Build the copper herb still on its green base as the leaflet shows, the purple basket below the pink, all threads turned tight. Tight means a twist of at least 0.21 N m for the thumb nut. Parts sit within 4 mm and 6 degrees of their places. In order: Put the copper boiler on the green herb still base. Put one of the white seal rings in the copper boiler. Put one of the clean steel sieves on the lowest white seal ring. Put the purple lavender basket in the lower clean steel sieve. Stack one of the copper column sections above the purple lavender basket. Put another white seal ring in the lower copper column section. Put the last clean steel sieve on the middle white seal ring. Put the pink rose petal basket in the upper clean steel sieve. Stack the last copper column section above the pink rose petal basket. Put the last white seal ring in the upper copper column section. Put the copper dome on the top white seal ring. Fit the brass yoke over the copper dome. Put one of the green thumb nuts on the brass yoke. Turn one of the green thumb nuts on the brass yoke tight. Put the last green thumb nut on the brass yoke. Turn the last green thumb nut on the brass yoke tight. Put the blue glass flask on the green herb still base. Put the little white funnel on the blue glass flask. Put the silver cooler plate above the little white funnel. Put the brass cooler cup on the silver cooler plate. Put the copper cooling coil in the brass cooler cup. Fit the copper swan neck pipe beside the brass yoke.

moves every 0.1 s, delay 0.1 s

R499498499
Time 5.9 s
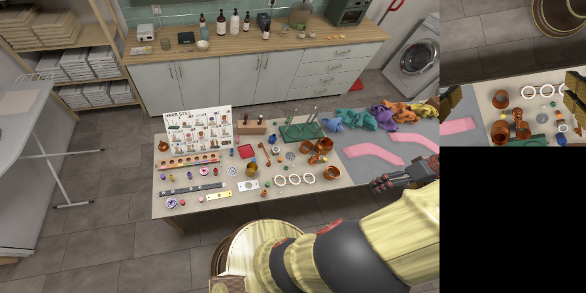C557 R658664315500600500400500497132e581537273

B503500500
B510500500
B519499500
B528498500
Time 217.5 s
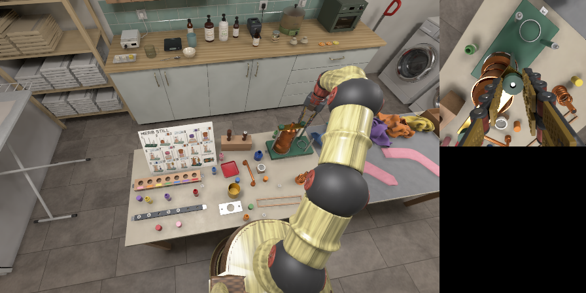C557 R618700424500600500576500434028e581581338

hold
hold
hold
R499498499501504500500
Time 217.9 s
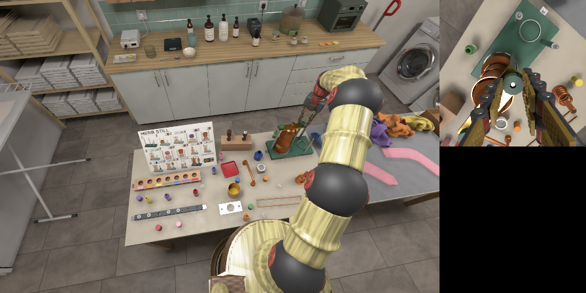C557 R618700424500600500575500434027e581581338

R499498499501523499500
R499498499501544499500
R499498499501555500500
R499498499500557500500
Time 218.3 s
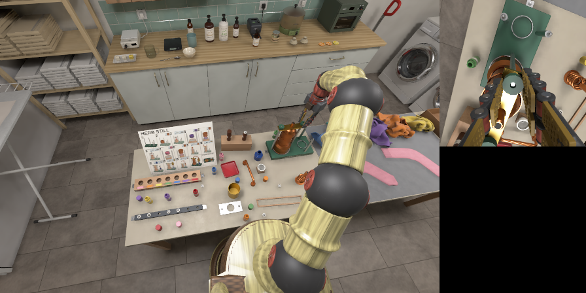C557 R618700424500600500533500406027e581581338

R499498499500557500500
R499498499501557500500
R499498499501557499500
R498498498500558499500
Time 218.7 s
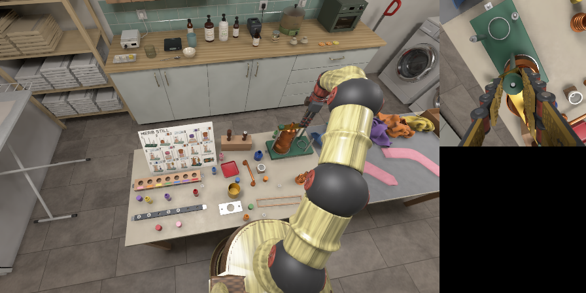C557 R618700424500600500454500411027e581581338

R498498498501558500500
R498498498501557500500
R498498498500557499500
R498498498500557499500
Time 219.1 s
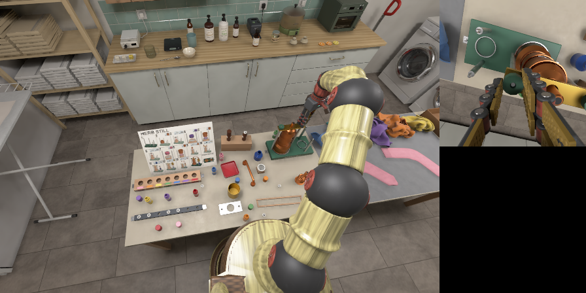C557 R618700424500600500404500474027e581581338

R498498498500557499500
R498498498500558499500
R498498498500558499500
R497498498500557499500
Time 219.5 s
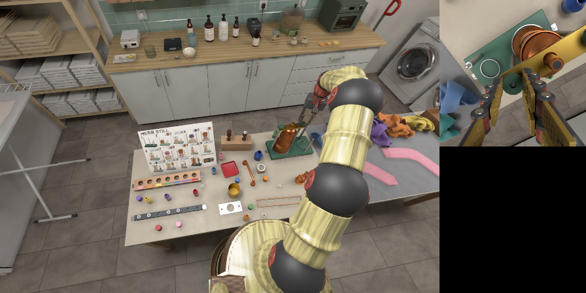C557 R618700424500600500415500553027e581581338

R497498498500557499500
R497498499500557499500
R497498499500557500500
R497498499500557500500
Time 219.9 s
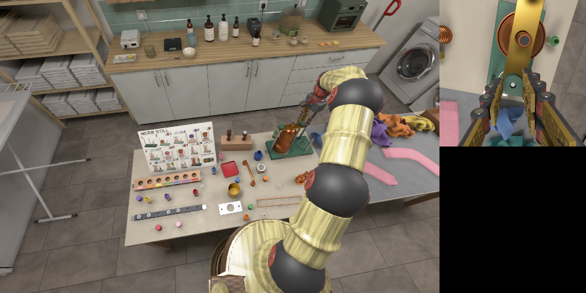C557 R618701424500600500481500598027e581581338

R497498499500558500500
R497498499500558500500
R497498499500557500500
R497498500500557500500
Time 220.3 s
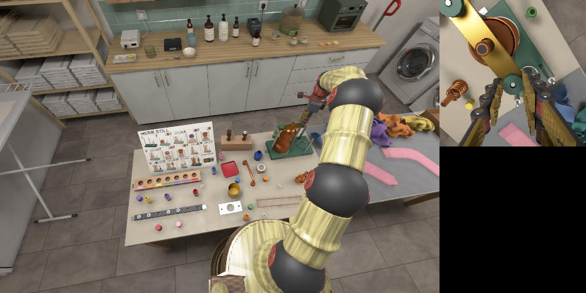C557 R618701424500600500559500581027e581581338

R498498500500557500500
R498498500500557500500
R498498500501557499500
R498498500501554499500
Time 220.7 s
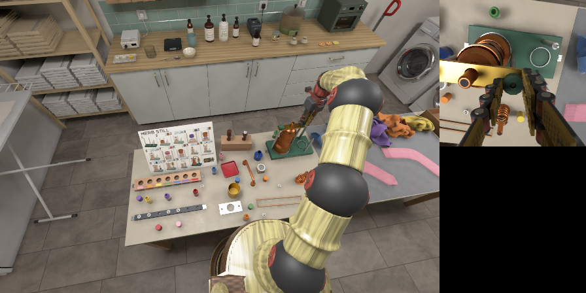C557 R618701424500600500599500512027e581581339

R498498500500535500500
R498498500500514500500
hold
hold
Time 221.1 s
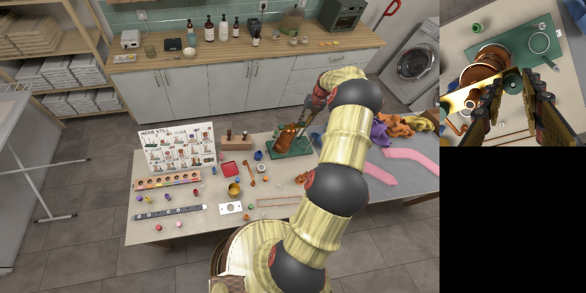C557 R618701424500600500598500480027e581581339

R498498500500499499511
hold
hold
hold
hold
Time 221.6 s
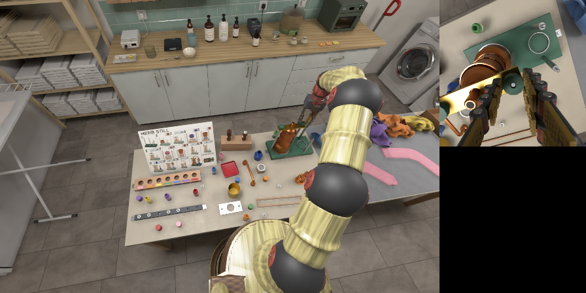C557 R617701424500600500598499481035e581581339

R500498497501500500500
R500497497501496500500
R499497498500477500500
R499498499500457500500
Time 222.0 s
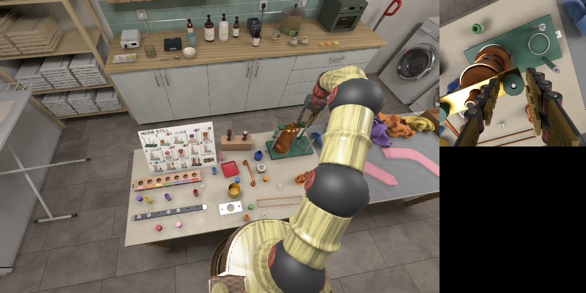C557 R618700424501600501599500486038e581581338

R499499499500446500500
R499499499500444500500
R499498498500444500500
R499498498500444500500
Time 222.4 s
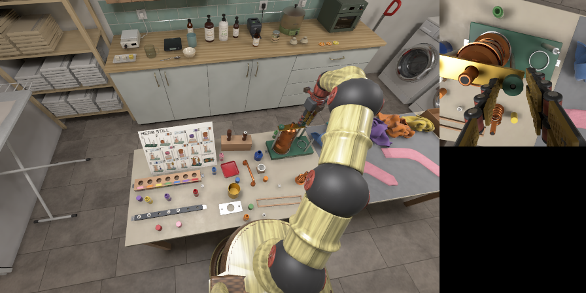C557 R618701424500600501582499558038e581581338

R499497498500444500500
R498498499499443500500
R499498499499443500500
R499499499500444500500
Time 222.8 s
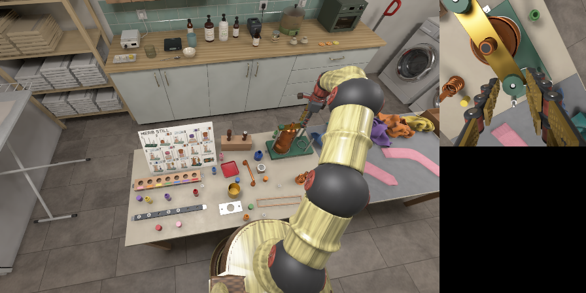C557 R618700424500600500514500599038e581581338

R499498498500444500500
R499497498500444500500
R499497498500444500500
R499498499500444500500
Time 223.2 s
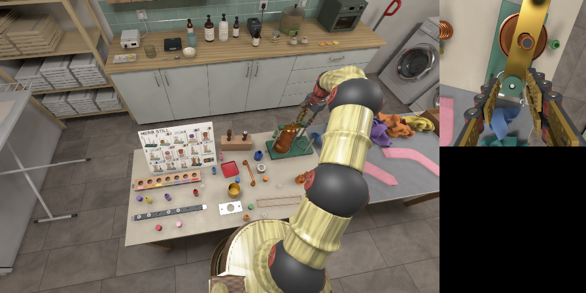C557 R618700424500600500438500579038e581581338

R499499499500443500500
R499498499500443500500
R499498499500444500500
R499498498500444500500
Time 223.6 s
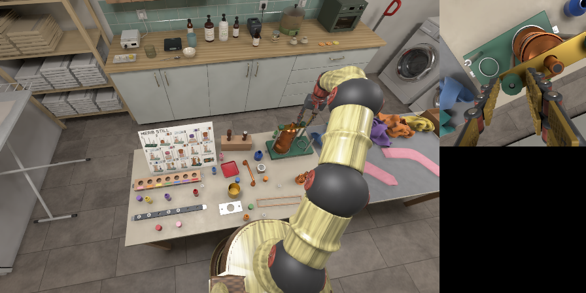C557 R618701424500600501400500509038e581581338

R499498498500444500500
R499497499500444500500
R498498499500444500500
R498498499500443500500
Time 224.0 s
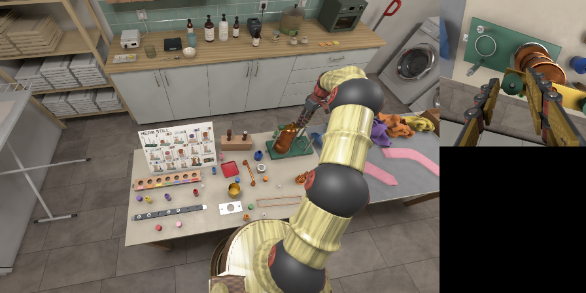C557 R618700424500600500424500435038e581581338

R499498498500443500500
R499498499500444500500
R499498498500444500500
R499498499500444500500
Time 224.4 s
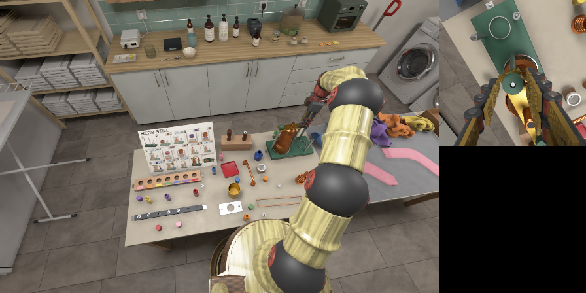C557 R618701424500600500495500400038e581581338

R499498499500444500500
R499498498500446500500
R499498498501461500500
R499497498501478500500
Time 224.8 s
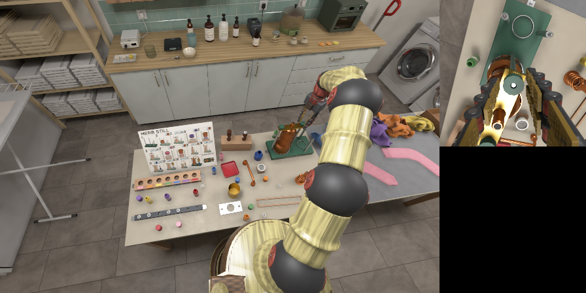C557 R618701424500600500567500426038e581581338

R499498498500491500500
R499498499
hold
R498498499500501500478
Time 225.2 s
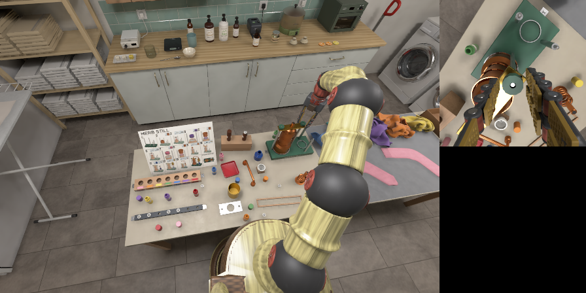C557 R618701424500600500576500435038e581581338

hold
hold
hold
hold
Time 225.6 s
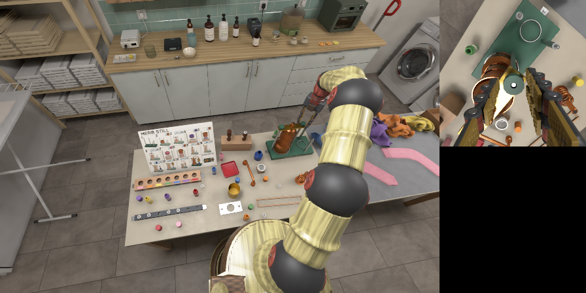C557 R618701424500600500575500434038e581581338

hold
R499498499
hold
hold
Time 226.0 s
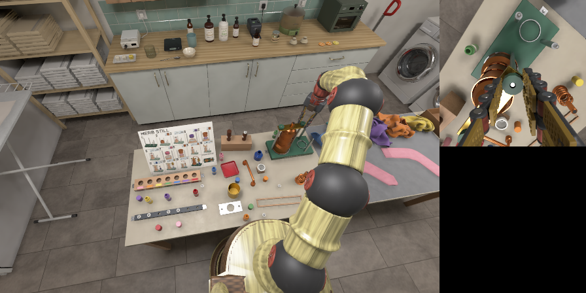C557 R618701424500600500575500434028e581581338

hold
R499498500501503500500
R499498500501522499500
R499498500501544499500
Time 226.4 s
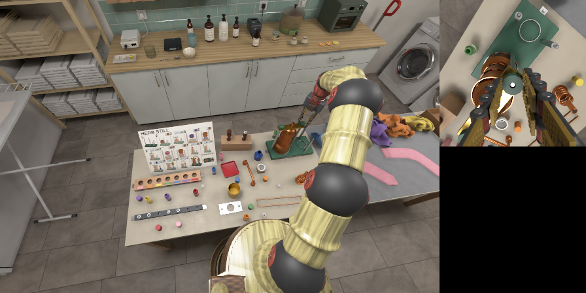C557 R618701424500600500572500431028e581581339

R499498500500555500500
R499498499500558500500
R499498499500558500500
R499498499500558499500
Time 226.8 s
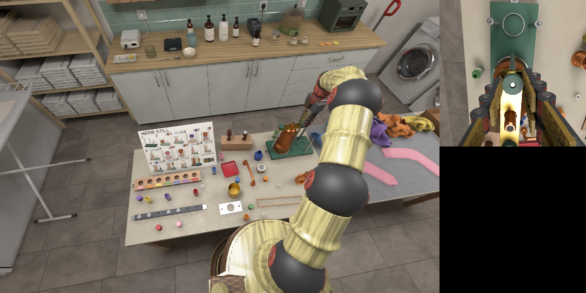C557 R618701424500600500503500400027e581581338

R499498499500557499500
R499498499500557499500
R499498499501557500500
R499498498501558500500
